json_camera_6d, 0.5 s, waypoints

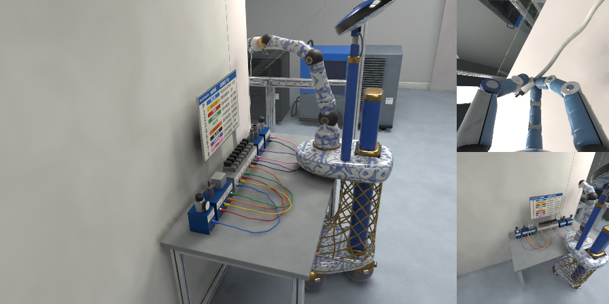R 149 -685 2391, -32 -13 94, -93 23 -29, 8, tips 0 -15 146, 8 9 144, -4 8 142. Base. Camera 1928, -7 -89 -45
{"arm": {"position": [0.149, -0.685, 2.391], "rotation": [0.177, 0.965, 0.192, -0.931, 0.227, -0.287], "gripper": 0.008, "thumb": [0.000, -0.015, 0.146], "index": [0.008, 0.009, 0.144], "middle": [-0.004, 0.008, 0.142]}, "base": [0.000, 0.000, 0.000]}

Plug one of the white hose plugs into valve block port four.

{"arm": {"position": [0.141, -0.709, 2.381], "rotation": [0.163, 0.950, 0.265, -0.912, 0.248, -0.328], "gripper": 0.009, "thumb": [0.000, 0.008, 0.133], "index": [-0.014, -0.008, 0.126], "middle": [0.011, -0.006, 0.129]}, "base": [0.000, 0.000, 0.000]}
